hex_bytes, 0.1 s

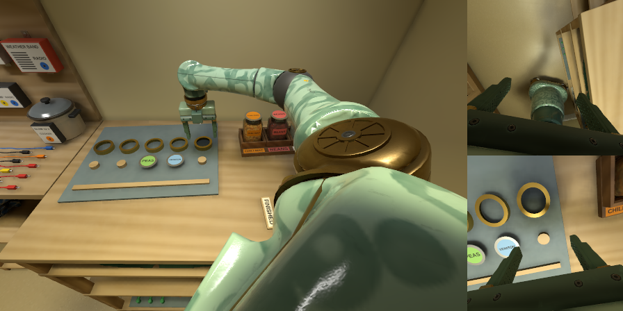R -113 459 570, 2 100 0, 100 -2 6, 82. L -527 395 58, 3 100 -2, 51 0 86, 110. Base. Head -59 45. Camera 581, 0 70 71, 100 0 0

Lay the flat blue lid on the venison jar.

7BC6ED888800800800421800800800800800800000800800800800800
